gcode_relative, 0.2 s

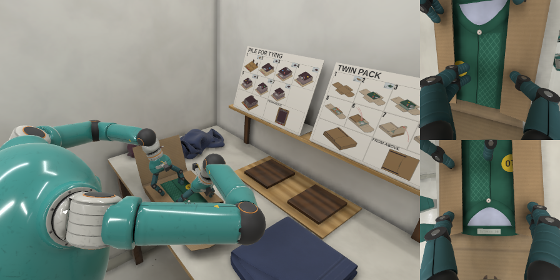R 470 -86 65, 2 47 -88, 98 -19 -9, 126, tips 0 -74 146, 12 73 147, -12 75 146. L 454 34 66, 19 -30 -94, -95 20 -25, 70, tips 0 44 144, 12 -43 145, -12 -42 145. Base. Camera -79 -715 757, 63 62 -47, 70 -72 -1

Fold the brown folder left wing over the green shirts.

T1 G91 G1 X-2.8 Y1.1 Z-6.8 A-0.6 B-3.0 C0.0 S126.0
T1 M100 (middle) 0.0 -1.4 0.0
T2 G91 G1 X0.0 Y0.0 Z0.0 A0.0 B0.0 C0.0 S70.7
